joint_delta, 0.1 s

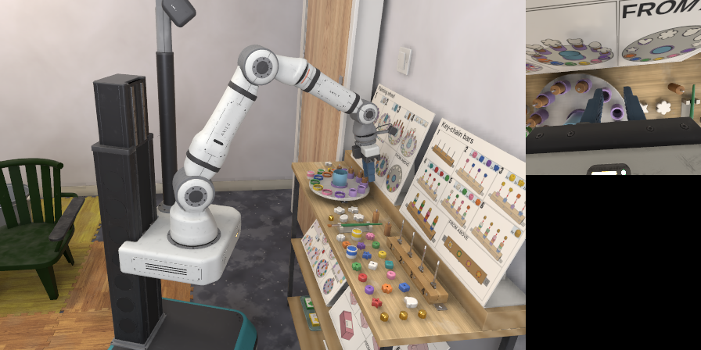R joints -26 21 97 -2 48 10, 602 268 101, 21 7 -98, 31 -95 0, 30. Torso joints 290. Base. Camera 473 -1038 655, -16 90 -41, 98 18 2

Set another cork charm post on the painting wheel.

R559509480522560429500 B500500500
